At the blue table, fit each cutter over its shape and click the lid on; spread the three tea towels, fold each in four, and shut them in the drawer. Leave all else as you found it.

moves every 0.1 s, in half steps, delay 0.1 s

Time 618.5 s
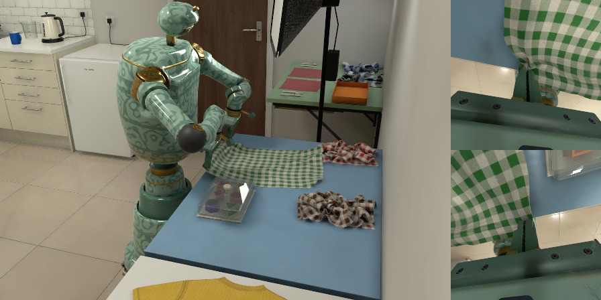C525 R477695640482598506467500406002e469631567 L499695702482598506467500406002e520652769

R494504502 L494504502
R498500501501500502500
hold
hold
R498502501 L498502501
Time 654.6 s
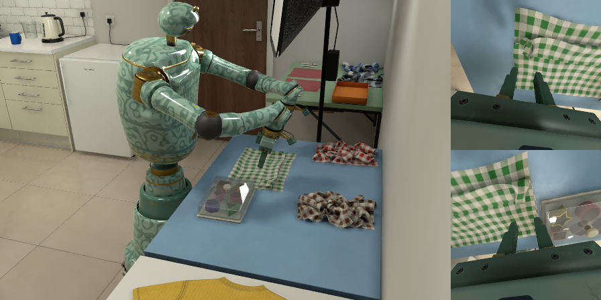C525 R529684620477597507475501403030e482624576 L553685688477597509459499409031e533637746

R476506504502470495500 L476506510497530497500
R474508505502468495500 L476506510495532498500
R474508505503468497500 L474508511495532498500
R473506503503468497500 L475506513495530498500
R474506505502468495500e483518492 L476506510495532498500e487520515
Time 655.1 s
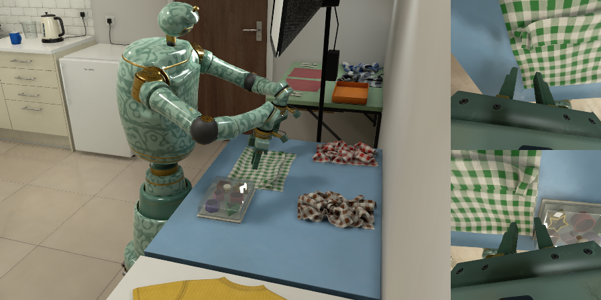C525 R523686621480598503504504400030e479627573 L547687691483598510434496425031e530641751

R476506504502470495500 L475506509495532498500
R474508505502470495500 L476508510497532497500
R474506505502468495500 L476508510497532497500
R474506505502468495500 L476506510495530498500
R474506505502468495500 L474506511495530498500e494506520
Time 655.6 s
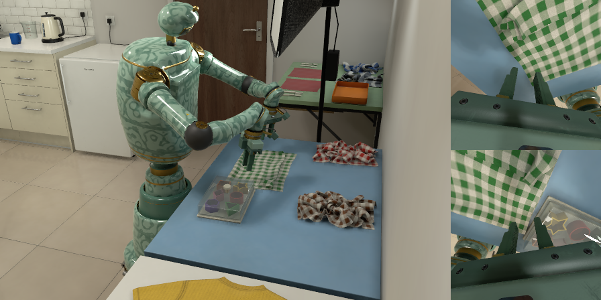C525 R516688622485599500534505406030e474630571 L540689693488599510414495449031e527646755

R474508505503468497503 L476508510497532497503e496498521
R476508504503470497500 L475508509497532497500
R476506504502470495500 L476506510495532498500
R475506507504468494500 L474506511495532498500
R475506507504468494500 L475506509495530498500
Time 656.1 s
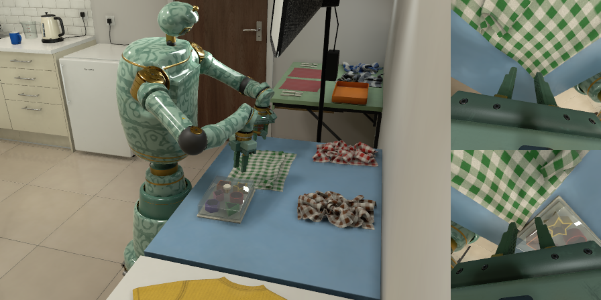C525 R509690624490599498561505421033e469634569 L534691696493599508403495477034e524648761

R474506505502468495500 L475506509495530498500
R474508505502468495500 L475508509495532498500
R475508507502470495500 L476508510497532497500e478524514
R475506507503470497500 L476506510497530497500
R476506506503468497500 L475506509495532498500
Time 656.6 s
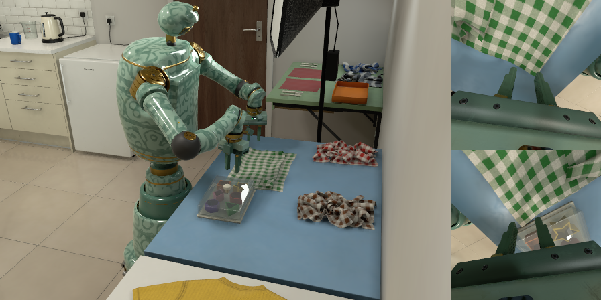C525 R502692625496600498582502443033e464637567 L527693699497600504400497507034e519654765

R476506506502470495500 L475506509495530498500
R478506505502474495500e479516496 L479506507497526497500
R484504503501480497500e481514497 L483506505497520499500
R488502503501486497500e488508498 L489504505497514499500
R493500503501492497500 L493500503499508498500
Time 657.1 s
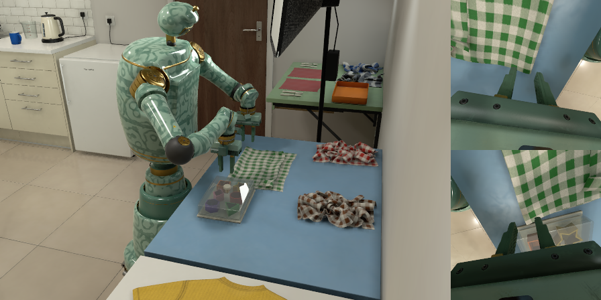C525 R497694627500600500593500464033e459640566 L522695701499600500405499531034e514658769

R496500500500496500500 L496500502
R499500498
hold
hold
R500502500 L498502501
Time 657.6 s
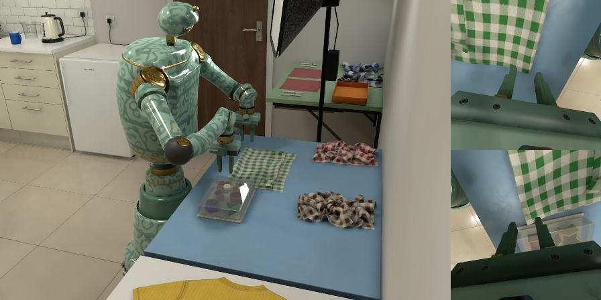C525 R496694627500600500594500467033e458641565 L521695701500600500406500533034e513659770

R502508499499500498500 L498508501499500498500
R504516498498500494500 L499516503498500494500
R506522498498502494497 L499522503497500493497e467528504
R506528498499502494500 L499528503497500493500e460532504
R506530498499500492500 L499530503497500493500e460528504
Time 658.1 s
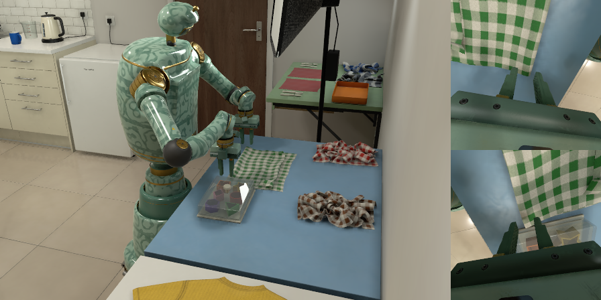C525 R497698626503600498594496467030e457643566 L521699701504600498406504533031e509663770

R504528498 L499526503e470522502
R502522499 L499522503
R500514500 L500516500
R498508501 L500508500
hold
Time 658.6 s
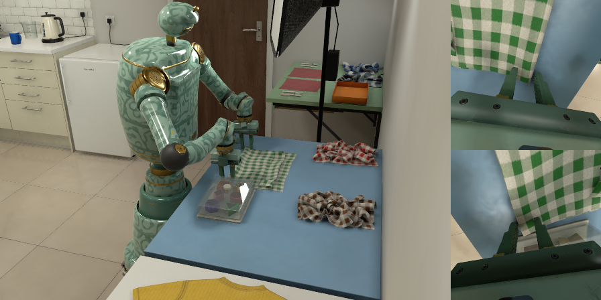C525 R498705626506600498594493467030e454647567 L521705702506600497406507533031e502668771

R500500500
L500500500
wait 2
R500500500 L500500500
R500502500 L500504500
R498504501 L498506501
R498506501 L498504501
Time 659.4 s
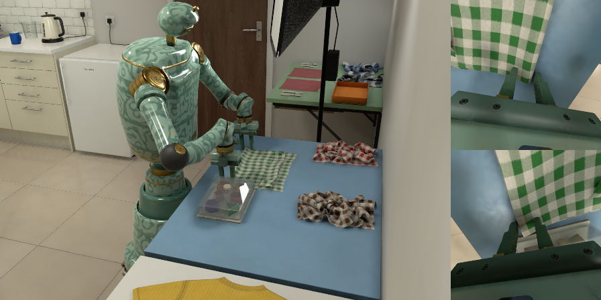C525 R498705626506600498594493467030e454647567 L521706702506600497406507533031e501668771

R500506500 L500504500
R500504500 L500504500
hold
hold
R498500501 L500500500
R498502501 L500502500
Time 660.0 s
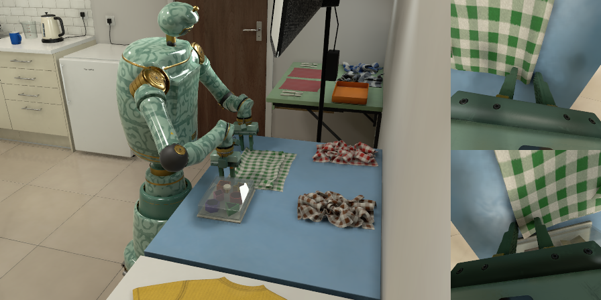C525 R498706626506600498594493467030e453648567 L521707702506600497406507533031e500669771

R500504500500500500495 L500506500500500500495
R500506500
R500506500
R500508500 L504504498499500498497
R500506500
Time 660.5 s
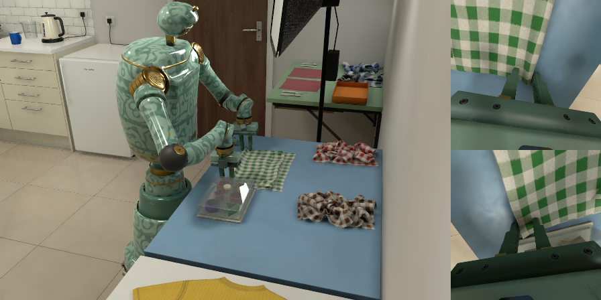C525 R498707626507600498594493467026e453648568 L520707702506600498406506533023e500669771

hold
hold
R500504500
hold
hold
hold
R500506500
hold
hold
hold
R500504500
hold
hold
R500506500
hold
hold
hold
R500504500
hold
R500506500
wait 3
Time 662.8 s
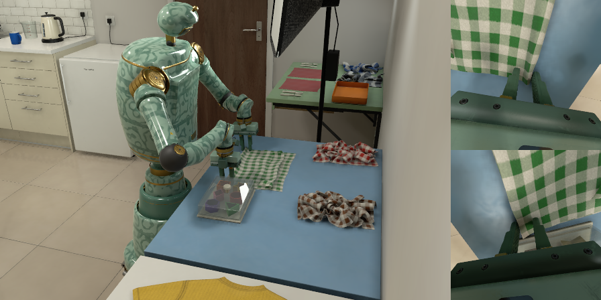C525 R498707626507600498594493467026e453648568 L520707702506600498406506533024e500669771

R500504500
hold
R500506500
hold
hold
hold
hold
R500504500 L504506498
hold
R500506500 L502504499
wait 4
R500504500
hold
R500506500
hold
L504506498
hold
R500504500
L504504498
R500506500500500500495 L502504499499500498497
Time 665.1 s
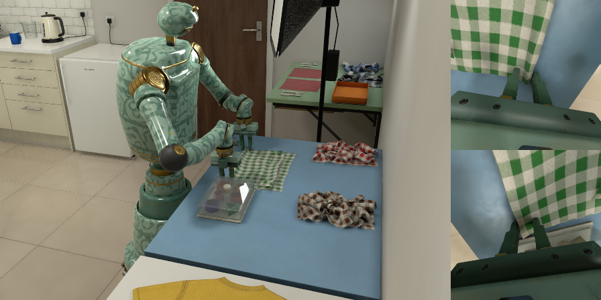C525 R498707626507600498594493467026e453648568 L520707702506600498406506533024e500669771

hold
hold
R500506500500500500497 L502504499500500500497
R500506500500500500490
R498506501501500502500
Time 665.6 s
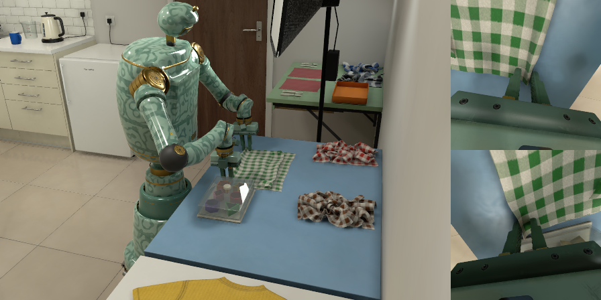C525 R498707626507600497594492467012e453648568 L521707702506600498406507533019e500669771

R498506501501500502508 L502506499
hold
hold
L502504499
R500504500501500502495 L502504499500500500497
hold
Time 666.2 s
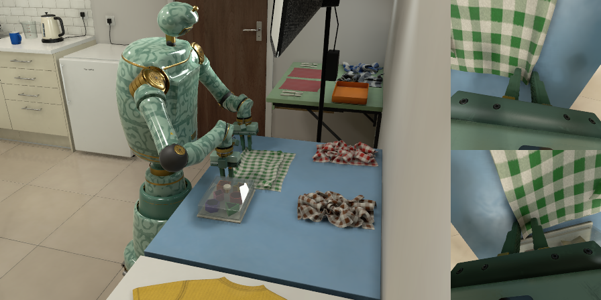C525 R498707626507600497594493467020e453648568 L521707702506600498406507533019e500669771

R500506500 L502506499500500500497
hold
hold
L500504500
hold
L500506500
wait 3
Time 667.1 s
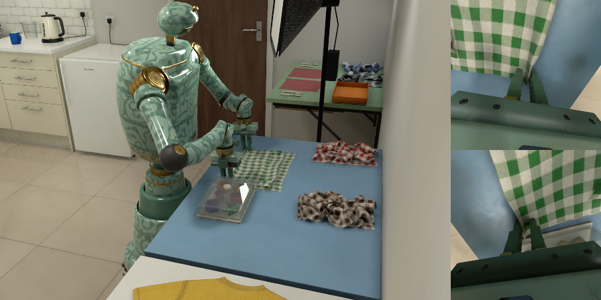C525 R498707626507600497594493467015e453648568 L521707702507600498406507533015e500669771

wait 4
L500504500
R500504500
L500506500
hold
R500506500
R500506500500500500495 L500506500500500500496
hold
hold
hold
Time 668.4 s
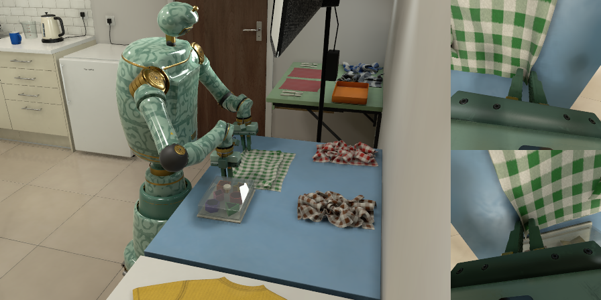C525 R498707626507600497594493467012e453648568 L521707702507600497406508533012e500669771

R497506499501500502496 L502504499501500502496
hold
R502506499 L501508502
L501506502
hold
hold
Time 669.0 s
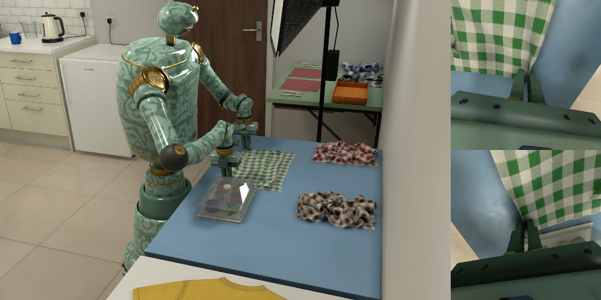C525 R498707626506600498594493467008e454648568 L521707702507600497406507534009e501669771

hold
R499504498
hold
R502506499
hold
hold
L501504502
hold
L501506502
hold
hold
R500506500
hold
hold
hold
hold
hold
hold
R500504500
hold
hold
R500506500
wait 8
R500504500
hold
hold
R500506500
hold
hold
hold
hold
hold
hold
hold
R500504500
hold
hold
R500506500
hold
hold
hold
hold
hold
R500504500
hold
hold
hold
hold
hold
hold
R500502500 L501504502
R500500500 L501502502
hold
R502500499500500500495
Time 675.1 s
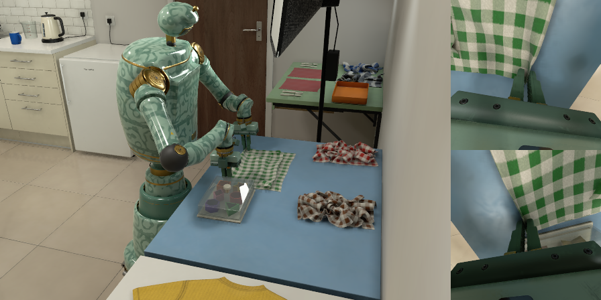C525 R498707626506600498594493467006e454648568 L521707702507600497406507534008e501669771

hold
R500502500
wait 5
L500502500
hold
hold
hold
hold
L501500502
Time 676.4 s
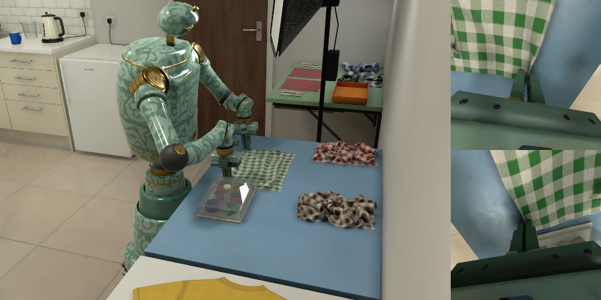C525 R498707626506600498594493467002e454648568 L521707702506600497406507534007e501669771

hold
hold
L500500500500498500495
hold
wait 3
R500494500 L499500503
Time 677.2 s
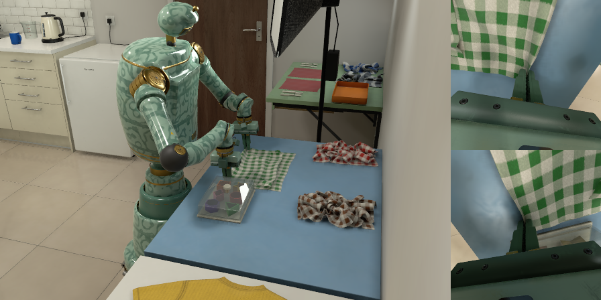C525 R498707626506600498594493467002e454648568 L521706701507600497406507533004e501668771

R501484502 L500490504
R502468504499500498500 L504474505500502500500
R506454504498500496500 L511456504
R512442502498500494500 L517444504500500496500
R517436499498500494500 L520438500499500494500
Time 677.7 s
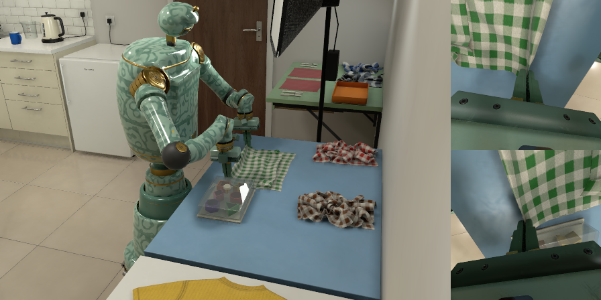C525 R499700626508600497594492467002e456645567 L522700702507600497406508533003e506665772

R519434498497500493500 L522436499497500493500
R519434498497500493500 L523434499497500493500e548446505
R520434500497500493500 L523434499499500492500e547442503
R523434499497500493500 L525436498498500490500
R526436495497500488500 L530438498495500489500
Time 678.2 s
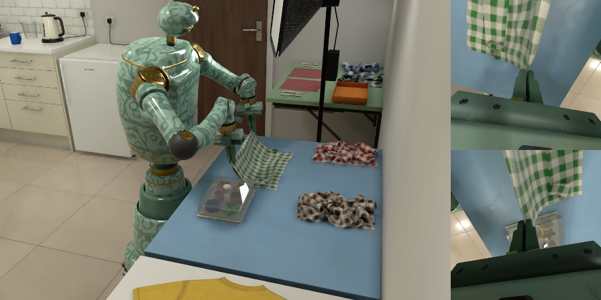C525 R504682626515599495593484467002e463635565 L529683702514599495407515533003e518651773

R530436494495500485500 L532438497494500485500
R532436493493500483500 L533436495495500483500
R534438494492500482500e520468502 L534438494495500483500
R534438494494500481500e516472502 L534438494495500483500e522454501
R536438493495500483500 L534438494494500481500
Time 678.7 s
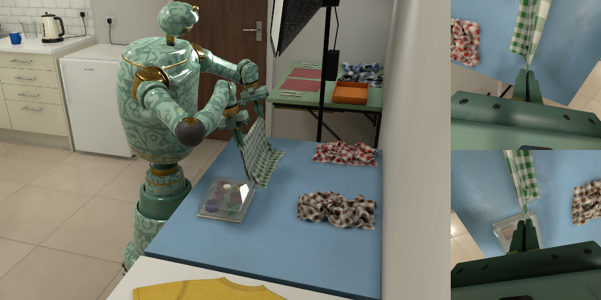C525 R513664625528595490590470468002e469624565 L538665700527596490410529532003e526640772

R535438491494500481500 L536438493494500481500
R537438490493500479500 L538438492494500481500
R539438490493500479500 L539438490493500479500
R541438489492500477500 L539440490492500477500
R541438489491500475500 L541440489491500475500e505498487
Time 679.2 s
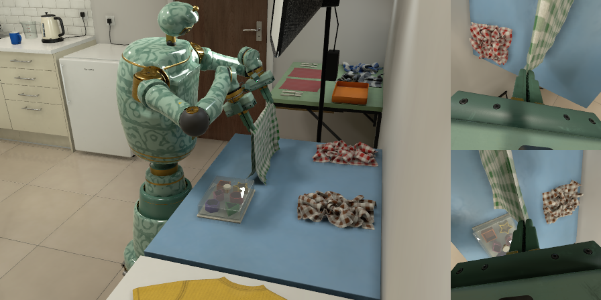C525 R523647622545588485583453470002e472615565 L548649698544588485417547529003e530630772

R541440489491500475500 L539440490491500475500e506502484
R535450489491500480500 L534450492493500479500e505500487
R526460491493500483500 L527460493495500483500e504500489
R517472495497500488500 L517472495497500488500e502502490
R510484498499500492500 L508482499499500492500
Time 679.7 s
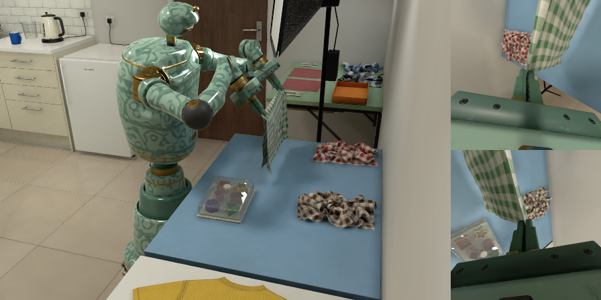C525 R533633619561577479572436475002e474611566 L558634695560577479427564526003e532629768

R504494498 L504492498498500496500
R500498500 L500498500
hold
hold
hold
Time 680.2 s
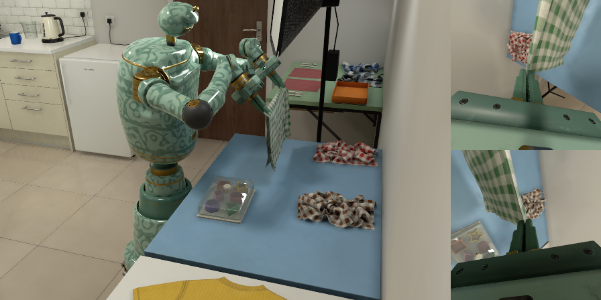C525 R534631619563574478570433475002e474611566 L559632695563575478430566525003e532629767

hold
hold
hold
hold
hold
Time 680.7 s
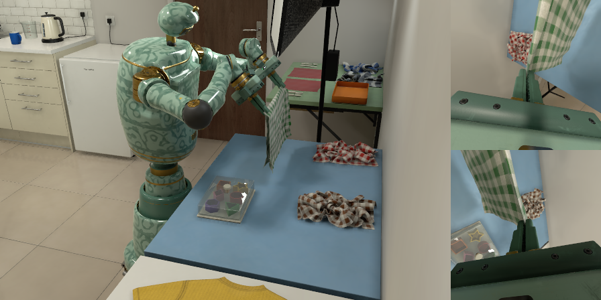C525 R534631619563574478570433475002e474611566 L559632695563575478429566525003e532629768

hold
hold
hold
hold
hold
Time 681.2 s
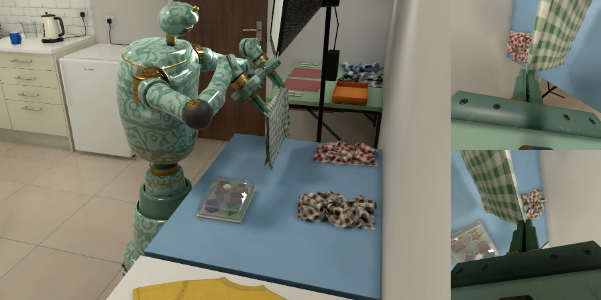C525 R534631619563574478570433475002e474611566 L559632695562575478429566525003e532629768

hold
hold
hold
hold
hold
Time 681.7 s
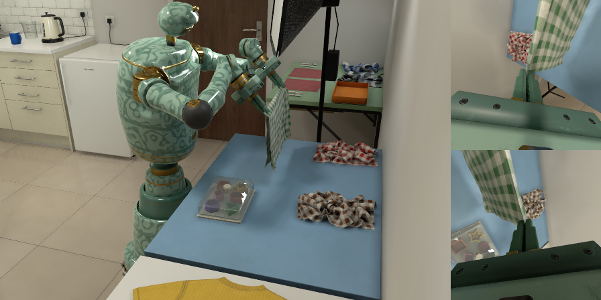C525 R534631619563574478570433475002e474611566 L559632695562575478429566525003e532629768

hold
hold
hold
hold
L500498500
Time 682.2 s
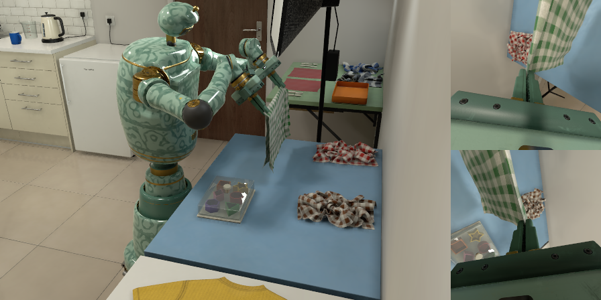C525 R534631619563574478570433475002e474611566 L559632695562575478429566525003e532629768

R502498499 L503498501 B499500500
R504498500 L504498500 B498500500
R506498499 L506500499 B496500499
R510498498 L509500500 B494500499
R513498499 L511498500 B493500499
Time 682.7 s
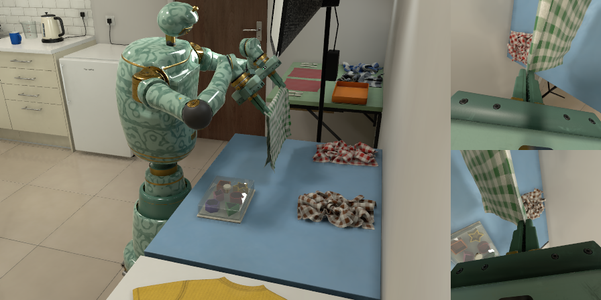C525 R535631619563574478570433475002e474611567 L560632695562575478429566525003e531630767

R515498500e508514508 L513496501499498498500 B492500498
R520500500 L518498501 B491500498
R522500499499498498500 L519498498 B490500498
R523498498 L520498500500498500500 B489500498
R525498498 L522498499 B487500497
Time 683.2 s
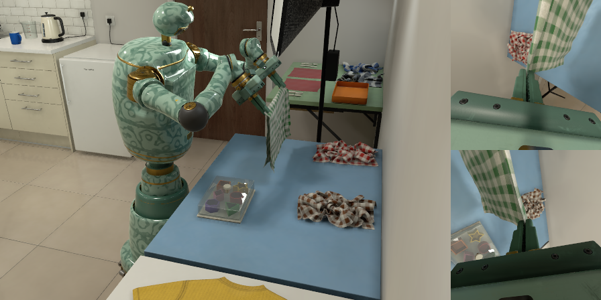C525 R535631619563575478570433475002e470614570 L560632695563575478430566525003e527632767

R527498497 L526498499 B486500497
R530498498 L526498499 B486500497
R530498499499498498500 L526498499501498497500e500514485 B485500497
R531498497 L528498498 B484500497
R531498497 L530498497500498500500 B484500497
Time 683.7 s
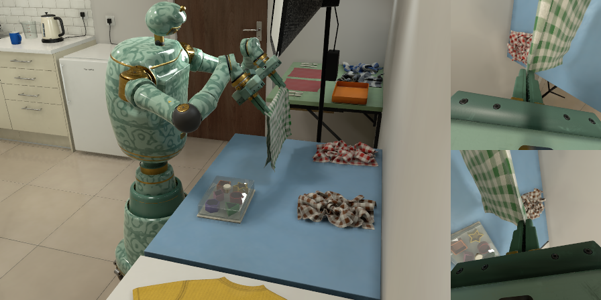C525 R535631619563574478570433475002e465616574 L560632695563575478429566525003e520634765

R532498498500498500500 L530498499 B484500497
R534498497 L530500499499498498500 B484500497
R534498497 L530498499 B484499497
R534498497499498498500 L529496500 B484499496
R534498497 L528498498500498500500 B484500496
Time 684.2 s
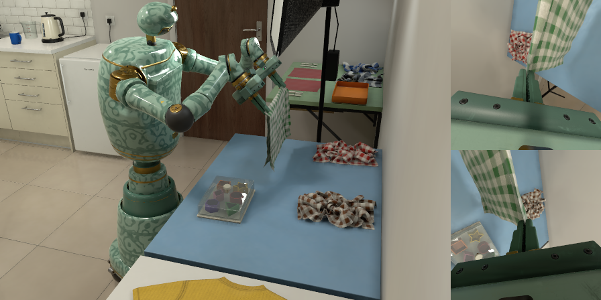C525 R535631619563575478570433475002e458618580 L560632695563575478429566525003e513635762

R532498498 L529498500 B484500497
R530498499 L529498500 B484500497
R530498499501498497500 L526498499499498498500 B485500497
R530496497 L526498499 B486500497
R528498498 L526498498 B487500498
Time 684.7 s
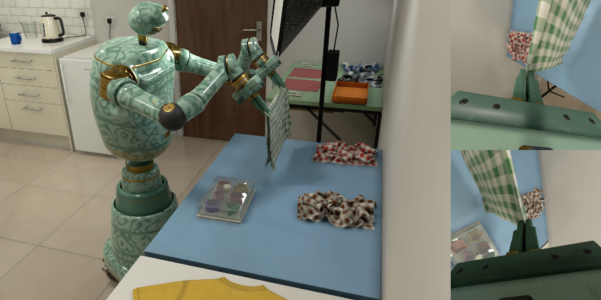C525 R535631619563574478570433475002e452619586 L560632695562575478429566525003e506635761

R524498499 L522498500 B488500498
R522498500500498500500 L518498500 B489500498
R520498499 L517498498 B490500498
R517498498 L515498499500498500500 B491500498
R515498499 L513498500 B492500498
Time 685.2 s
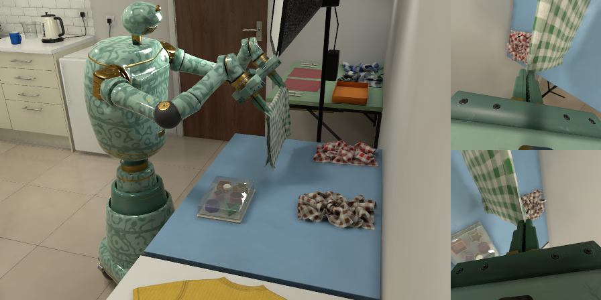C525 R535631619563575478570433475002e448619590 L560632696563575478430566525003e501633760

R513498498 L511498499 B494500499
R508498498 L509498500 B495500499
R506500499 B497500499
L502498499 B498500500
hold
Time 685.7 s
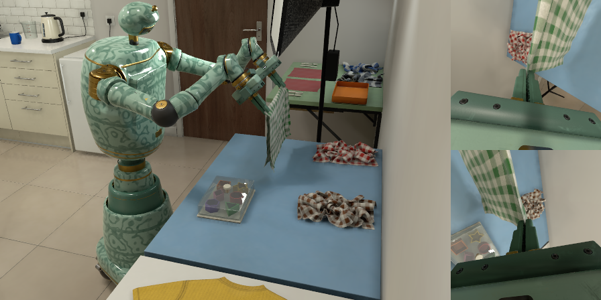C525 R535631619563574478570433475002e446619593 L560632695562575478429566525003e498633759

hold
hold
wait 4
R502504499 L502504499
R506510499500500500500 L506510499
R512522496501500502500 L512520496501500502500
